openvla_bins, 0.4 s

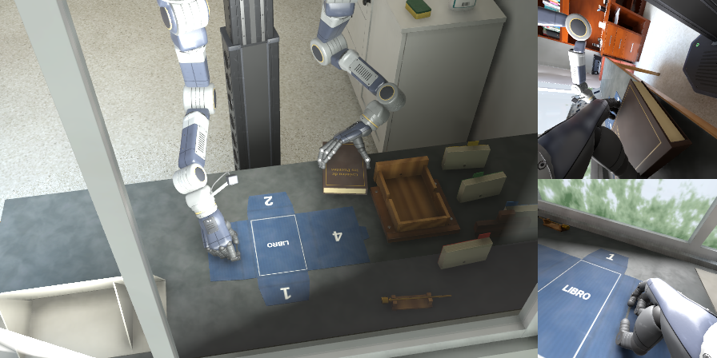R -83 191 1568, 44 56 70, 15 73 -67, 13, tips 17 27 107, 17 67 108, 6 43 75, -10 40 66, -21 39 60. L 220 -39 1698, -5 97 23, 100 6 -4, 96, tips 15 20 118, 20 -116 117, 4 -115 120, -12 -109 120, -28 -106 101. Base. Camera 1285, -3 -67 -74

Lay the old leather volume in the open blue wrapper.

143 133 94 132 120 134 42 129 128 127 128 129 127 128 128 128 128 128 128 128 128 128 124 116 109 128 127 127 255 126 129 127 128 128 128 128 128 128 128 128 128 128 128 128 128 128 128
